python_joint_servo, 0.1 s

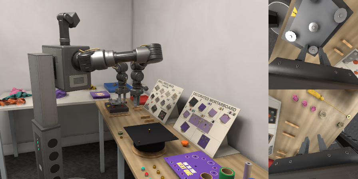R joints 102 42 -118 124 -68 -3 61, 428 -287 166, 0 0 -100, -95 -31 0, 29. L joints 89 -5 -111 78 -70 4 83, 510 -14 111, 0 0 -100, 100 -2 0, 37. Torso joints 825. Base. Camera -513 -1321 611, 64 73 -23, 75 -66 1
right.servo_j([1.785, 0.738, -2.066, 2.164, -1.191, -0.059, 1.057])
right.gripper.move(0.029)
left.servo_j([1.560, -0.089, -1.930, 1.357, -1.221, 0.061, 1.444])
left.gripper.move(0.037)
torso.move(0.825)
base.move(0.000, 0.000, 0.000)

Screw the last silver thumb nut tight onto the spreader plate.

right.servo_j([1.783, 0.738, -2.066, 2.163, -1.189, -0.061, 1.056])
left.servo_j([1.554, -0.089, -1.921, 1.350, -1.231, 0.058, 1.916])
left.gripper.move(0.000)
torso.move(0.826)
